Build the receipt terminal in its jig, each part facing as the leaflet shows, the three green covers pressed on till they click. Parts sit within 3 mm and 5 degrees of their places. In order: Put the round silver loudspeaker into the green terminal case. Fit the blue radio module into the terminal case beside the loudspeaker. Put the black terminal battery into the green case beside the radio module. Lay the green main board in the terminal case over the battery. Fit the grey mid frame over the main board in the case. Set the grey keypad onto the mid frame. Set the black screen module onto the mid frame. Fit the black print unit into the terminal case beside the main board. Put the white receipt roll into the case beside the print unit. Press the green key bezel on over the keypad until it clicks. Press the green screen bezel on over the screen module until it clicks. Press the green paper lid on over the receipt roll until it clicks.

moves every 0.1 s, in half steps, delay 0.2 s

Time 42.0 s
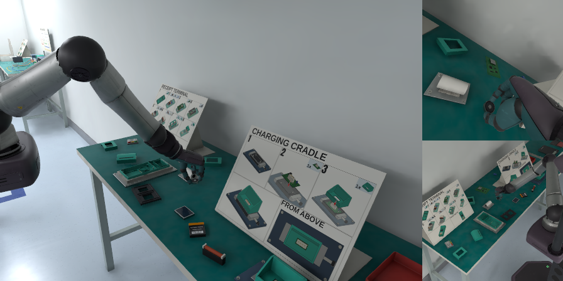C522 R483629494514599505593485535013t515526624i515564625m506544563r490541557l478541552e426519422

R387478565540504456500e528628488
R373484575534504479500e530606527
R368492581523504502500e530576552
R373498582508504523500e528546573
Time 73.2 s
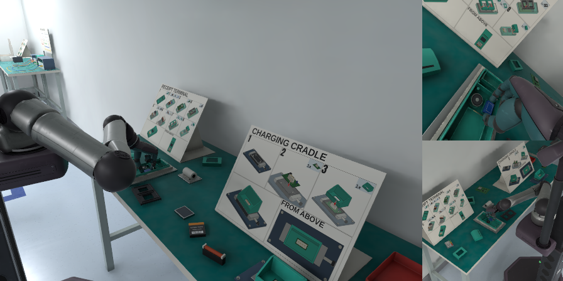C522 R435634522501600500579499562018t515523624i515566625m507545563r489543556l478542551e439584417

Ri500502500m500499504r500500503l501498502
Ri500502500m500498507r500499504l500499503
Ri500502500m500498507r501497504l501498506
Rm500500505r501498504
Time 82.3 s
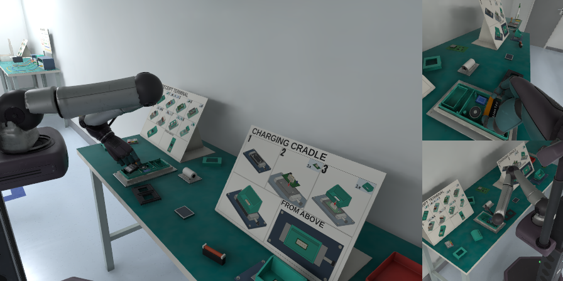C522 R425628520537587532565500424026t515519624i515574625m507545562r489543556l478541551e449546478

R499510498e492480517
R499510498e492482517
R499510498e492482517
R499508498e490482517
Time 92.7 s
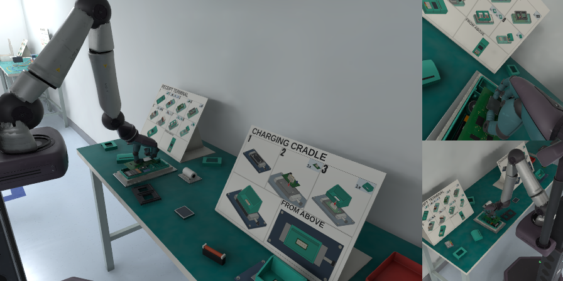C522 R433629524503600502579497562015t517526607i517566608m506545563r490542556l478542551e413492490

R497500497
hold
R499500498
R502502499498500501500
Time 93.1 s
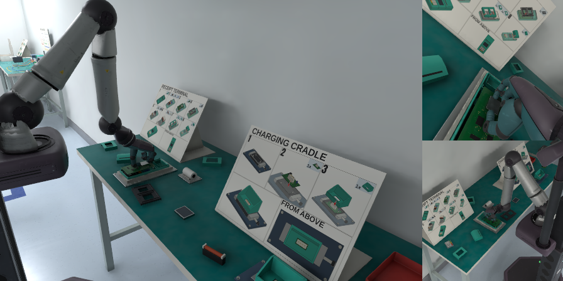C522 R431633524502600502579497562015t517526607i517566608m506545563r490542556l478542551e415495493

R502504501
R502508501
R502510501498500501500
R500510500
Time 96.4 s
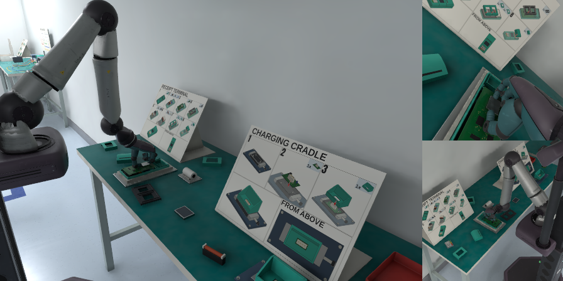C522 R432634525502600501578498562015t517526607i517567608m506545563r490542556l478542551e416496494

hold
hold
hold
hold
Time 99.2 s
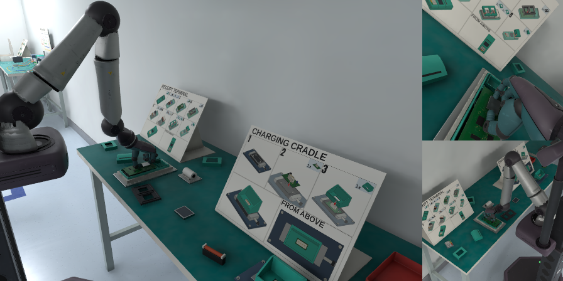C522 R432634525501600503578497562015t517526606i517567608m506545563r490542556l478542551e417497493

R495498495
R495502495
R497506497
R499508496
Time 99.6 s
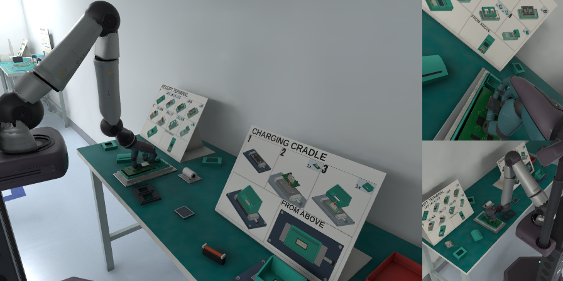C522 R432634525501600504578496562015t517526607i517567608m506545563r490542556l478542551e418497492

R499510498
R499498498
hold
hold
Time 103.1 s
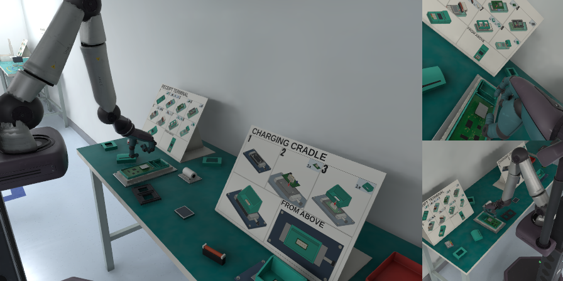C522 R431622525502600504578496562023t516520607i516573607m506544573r490541563l478539558e407486486

Rl501500501
Rt501499504i499503506
Rt502491513i498513515
Rt501479517i499525516r500499500
Rt500472511i500526508r500499501
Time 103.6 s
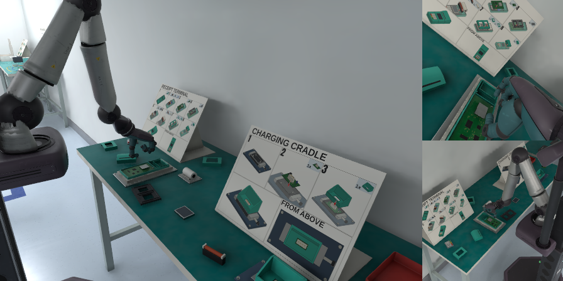C522 R431622525502600504578496562026t517519609i516576612m506544574r490541565l479539559e407486486

Rt499478503
Rt498489499i501506499
Rt498496499
hold
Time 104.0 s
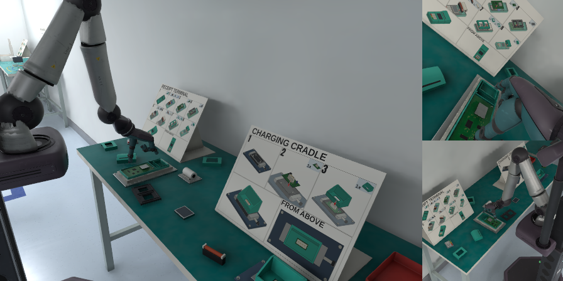C522 R431622525502600504578496562070t517489623i515605624m506544574r490540566l479539560e407486486

R500496494502502499500t499509501i499495501
R503478479502504491500i499489501
R505462455506504482500i500495501
R510462427514506465500t500504500i500498499
R513476408521508455500t500503500i501500500
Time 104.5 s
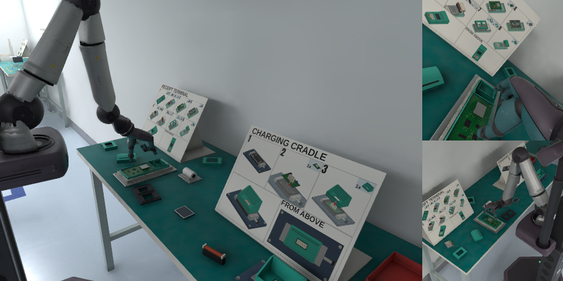C522 R432621523504600504579494561058t515497624i515596626m506544574r490540566l479539560e407485485

R516490388515510457500t500501500i500500499
R518500375501514467500i500498500
R522516374478516481500
R524536388455520495500i500499500
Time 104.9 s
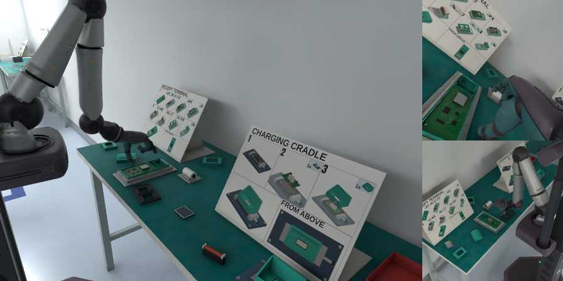C522 R435616507528595512577470556055t515499624i515596625m506544574r490540566l479539560e412487483

R521552416439520506500
R515562446435520513500
R507566471445516513500
R501568487459512509500
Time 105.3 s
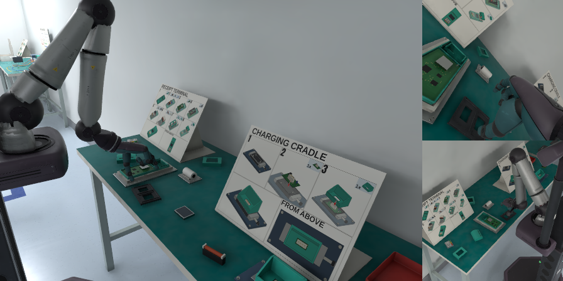C522 R439621489532594490582478554055t515499624i515594625m506544574r490540566l479539560e416492486

R499552496474508505500
R499528498486504502500
R499508498
hold
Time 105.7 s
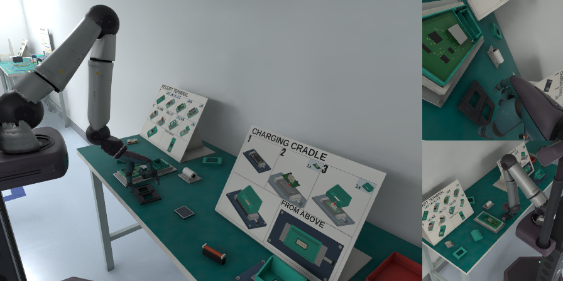C522 R440633485524589461587498550055t515499624i515594625m506544574r490540566l479539560e415499499

hold
R499510498
R499522498500498500500
R498528499
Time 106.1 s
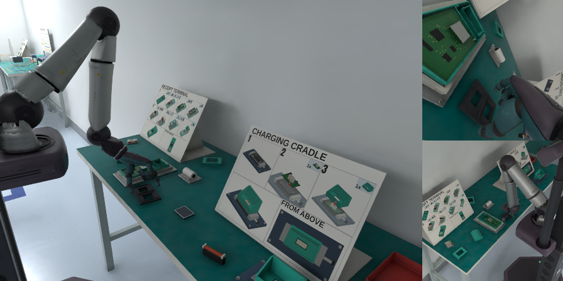C522 R440634485524588460587499550055t515499624i515594625m506544574r490540566l479539560e415500501

R499526498t500505500i500494500
R498518499
R499510498t500505500i500494500
R499506498t500505500i500499500
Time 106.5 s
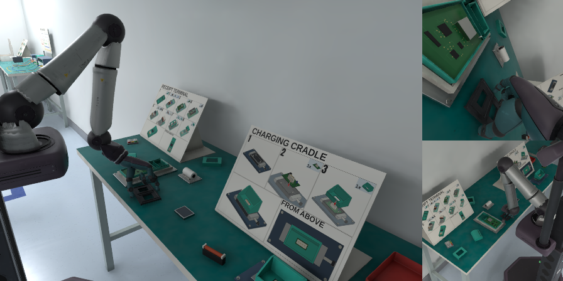C522 R440638485524588460586499550051t515502624i515591625m506544574r490540566l479539560e418505503

Rt501505500
Rt501506500
hold
Rt502504501i501496501
Rt502508501i501491501m500500498r500500498l500500499
Rt502513500i501487500m500500497r500500497l500500497
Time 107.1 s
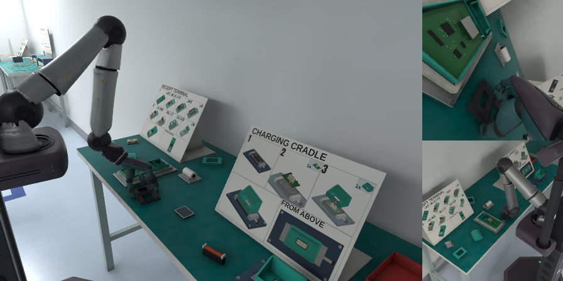C522 R440639485524588460586499550047t513504624i515589625m506544574r490540566l479539560e418507504

R501500498502498499500m500500497l501500497
R499478496505490503500t503512500i501489500m500500497r500500497
R497452497511478503500t503511500i501490500m500500497r500500497l501501498e501446435
R492436502523460500500t501511500m500500497l501500498e525438386
R487438512532444498500t500510500i501491500m500500497r500500497l500500498e552454345
R482448526538430494500t499510500m500500497l500500498e558478346
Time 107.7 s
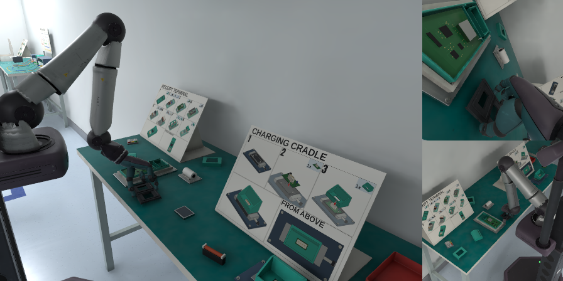C522 R440636485525589463584499555046t515505624i515587625m506544570r490540562l479539556e418503500

R477456539537422490500m500500497r500501497l500500498e547496376
R472468549525416491500m500500497l500501498
R469478556512412493500r500501498
R470488560500410492500m500501498r500501498l500501499
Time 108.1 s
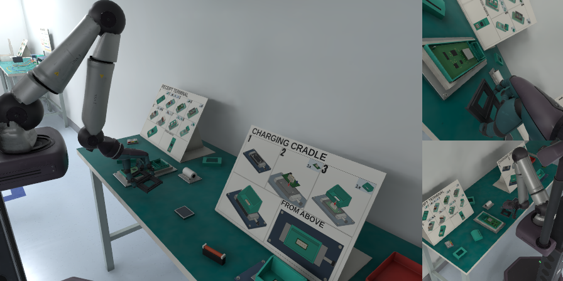C522 R438627489535593488562486577046t514505624i515587625m506544566r490540559l479540554e426497476

R471494562493408489500
R470500566486410487500
R471502568482412486500t501510500r500502499l500501499
R471506570479416485500
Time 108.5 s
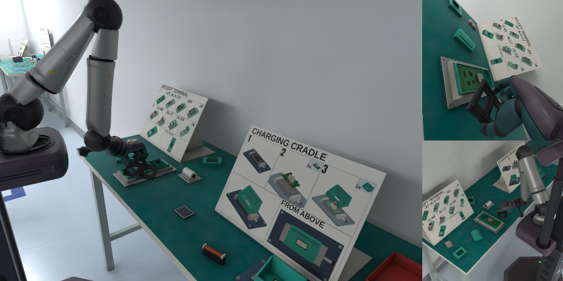C522 R433623501539591516508479598046t514505624i515587625m506545563r490541557l478541552e425494472

R472512567481424484500
R478522556485436483500
R482534542492452486500
R488530524495470491500
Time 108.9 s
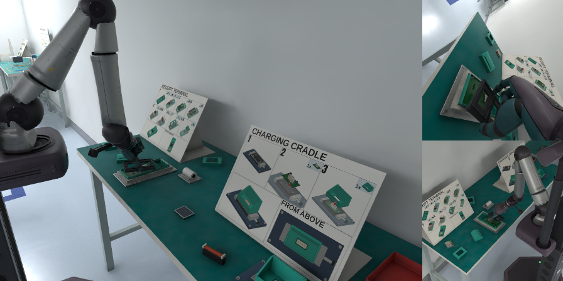C522 R428625514537590525458492590046t514505624i515587625m506545563r490543556l478542551e419491478

R493518512
hold
hold
hold
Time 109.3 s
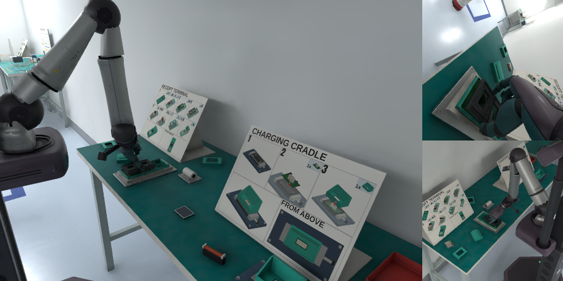C522 R426630520536589529439499579046t514505624i515587625m506545563r490543556l478542551e421495483

R499500498502500499500
R496502501504498499500
R496506501506498498500
R496508501
R498508499
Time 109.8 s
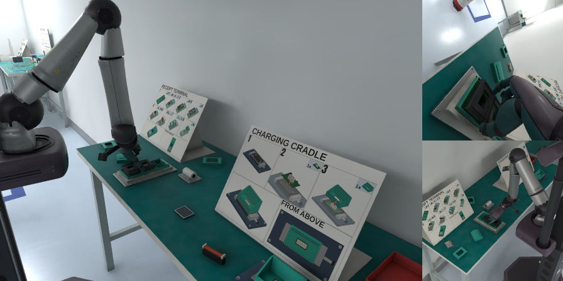C522 R426630520536588530438499578046t514505624i515587625m506545563r490543556l478542551e421495484

R498508499
R498506499
hold
hold
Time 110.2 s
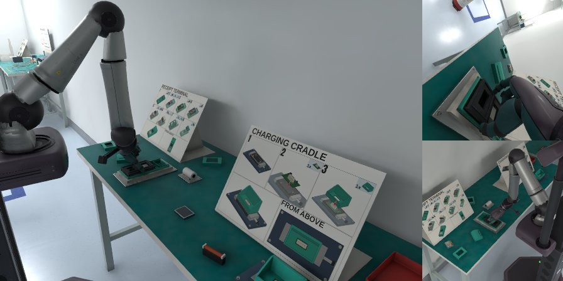C522 R425631520537587532438498578046t514505624i515587625m506545563r490543556l478542551e423498484

R499498498t500508500i500493500
R499496498t500503500i500497500
Rt500499500i500501500
Rt500497500i500503500
Rt500496500i500504500
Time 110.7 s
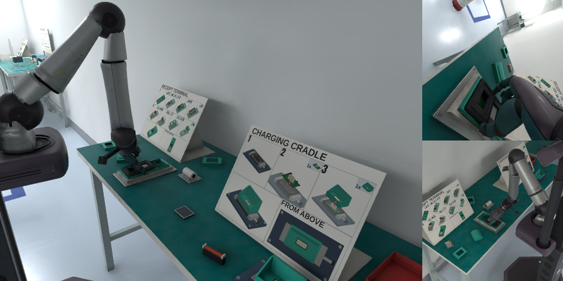C522 R425632521537587532438498578047t514504624i515588625m506545563r490543556l478542551e423498484

Rt500495500i500506500m500499504r500498504l500499503
Rt501497500i500504500m500499506
R498494501502502501500m500500506r500498507l501498506
R494472516503510505500m500500506l500499503
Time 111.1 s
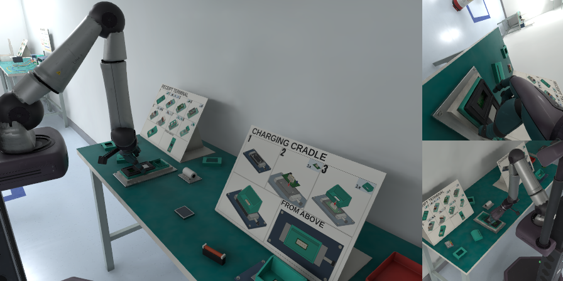C522 R425631520537587532438498578053t514500624i515592625m506545564r490542557l478541551e423498484

R488450539509520512500t500506500i500495500m500500506r500499506l501499505
R475444577520536522500
R464456607534550532500t500506500i500495500m500500502
R461474624546558540500t500506500i500495500
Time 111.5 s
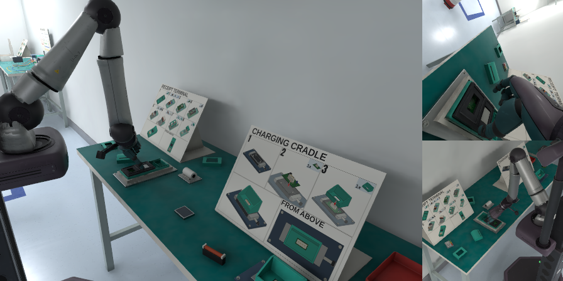C522 R424626525535588532444492582051t515502624i515591625m506544573r490540565l479539558e421495483

R463488624553562544500t500503500i500497500
R464496621552566546500t500508500i500493500m500500498r500501498l500500498
R464498619546570550500t500503500i500497500m500499500r500500499l500499500
R462500620539572552500t500499500i499500500m500500501l500500501
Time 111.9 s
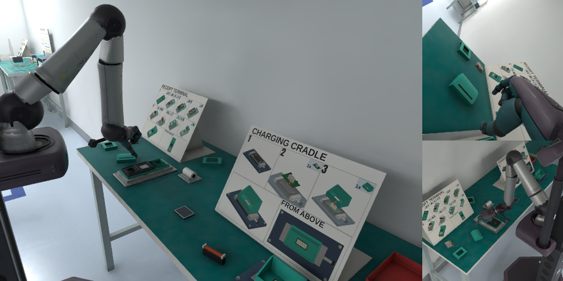C522 R417622546527586544480460589042t515508624i515586625m506544574r490540566l479539559e423499488

R462500622531572554500t500497500i500502500m500500501r500500501l500500501
R462500620522570552500t500498500
R463500618511570551500
R467500610494566547500
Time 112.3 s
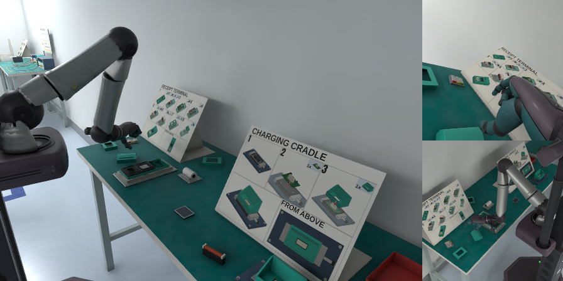C522 R411622568521582553532443576040t515509624i515584625m506544574r490540566l479539560e428515500

R470502603476560544500
R472504597463554541500e453502548
R471506593456550537500e450514555
R470514591451548532500e449540565
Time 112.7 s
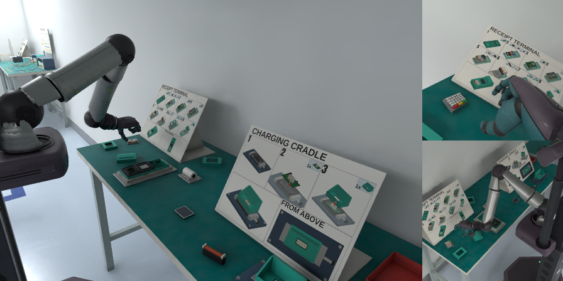C522 R406622585517588544568457559041t515509624i515585625m506544574r490540566l479539560e423520510

R471526586450546528500
R475544569458540522500
R483554546471532516500
R491542521486520508500
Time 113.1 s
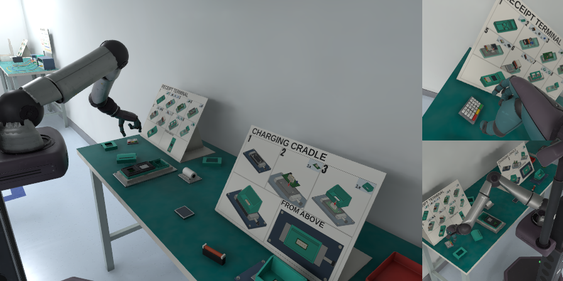C522 R401625601507599514590487543041t515509624i515585625m506544574r490540566l479539560e414526521

hold
hold
hold
hold
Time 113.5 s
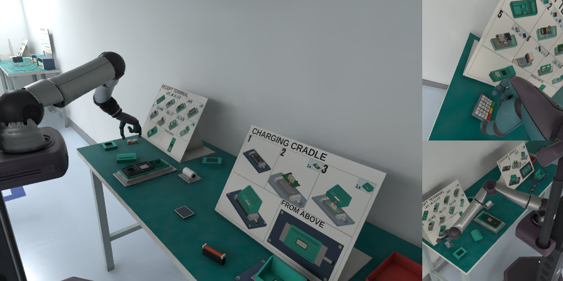C522 R398633607501600500595499530041t515509624i515585625m506544574r490540566l479539560e408536528

R500508500
R500518500
R500526500
R499526498t500505500i500495500
R499520498
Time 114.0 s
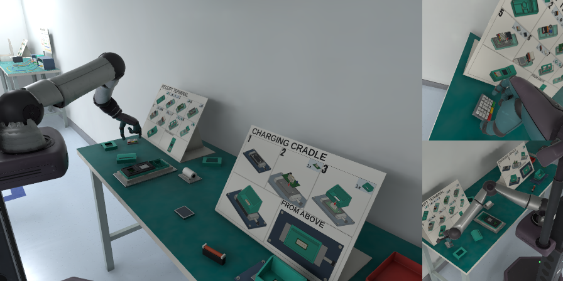C522 R398634607501600500595499530041t515509624i515585625m506544574r490540566l479539560e408537529

Rt500505500i500495500
R499504498t500504500i499500500
Ri500501500
Rt500501500i500497500
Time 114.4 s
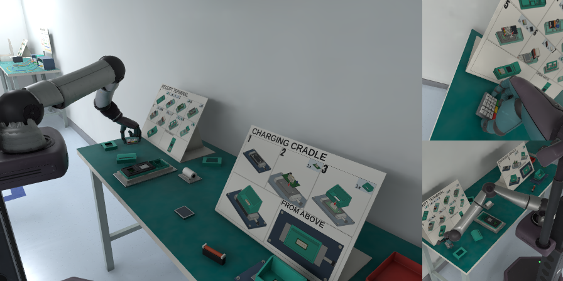C522 R398638607501600500595499530034t515513624i515580625m506544574r490540566l479539560e407539530

R501504498t501505500i501492500m500500498r500500498l500500499
Rt501510499i501488499m500500497r500500497l501500497
Rt501512499m500500497
Rt501514498i501489498m500500497r500500497l501501497
R501498496t501512499m500500497r500500497
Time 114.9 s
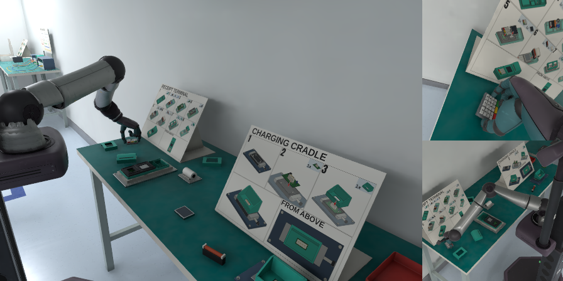C522 R398638607501600501595499530033t515513624i515578626m506544572r491540564l479539558e407540530

R502468491503504497500t501511499i501491499m500500497l500500498
R503436479511510495500t501510499i501492499m500500497r499500497l500500498
R508408446533522491500i501493499m500500497l500500498
R515408409555532489500t500509499m500500497r500501497l500501498
R523428378572540491500e541414435
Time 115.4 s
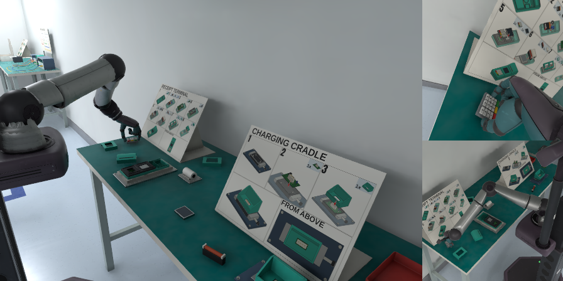C522 R399636607501600501596498529032t515513624i515578625m506544568r491540561l479540555e408536529

R527454360577546494500t500508500m500501498l500501499e538442442
R530476347566550499500m500501499r499502499e540468450
R532488340549554506500i500493500e540482454
R535494335528558513500t501508499m500500501r500501500e546486448
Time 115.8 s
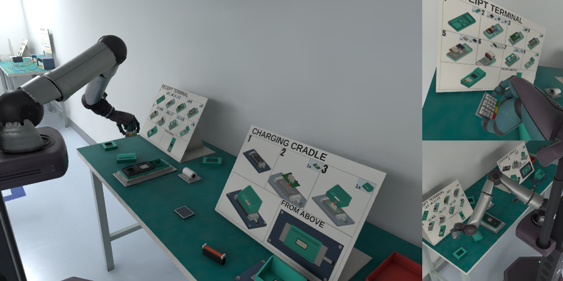C522 R403621589512592538599486503032t515514624i515578625m506544564r490541557l479541552e414521518

R537498337511560520500e550484439
R538498339495562526500e553478426
R539498343477560531500e553474413
R539500351458558536500e551476406
